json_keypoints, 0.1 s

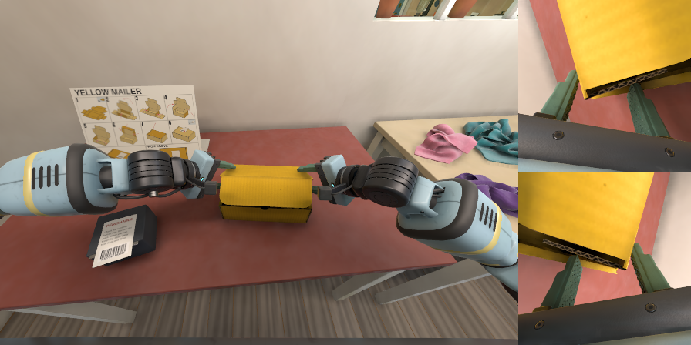R 539 -136 121, 60 48 -64, 47 44 77, 56. L 551 98 121, 56 -51 -65, -45 48 -76, 56. Base. Head 0 46. Camera 208 0 491, 69 0 -72, 0 -100 0
{"right": {"points": [466.4, -193.1, 197.7, 521.1, -152.4, 91.9, 556.7, -119.3, 150.2]}, "left": {"points": [482.9, 158.9, 199.2, 533.6, 116.0, 92.2, 567.5, 79.7, 149.9]}, "base": [0.0, 0.0, 0.000], "head": [0.002, 0.803]}

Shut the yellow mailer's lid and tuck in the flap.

{"right": {"points": [468.0, -193.3, 196.0, 522.3, -153.2, 89.9, 558.0, -120.1, 147.5]}, "left": {"points": [484.3, 158.8, 199.6, 534.7, 116.0, 92.5, 568.8, 79.8, 150.0]}, "base": [0.0, -0.1, 0.000], "head": [-0.001, 0.803]}
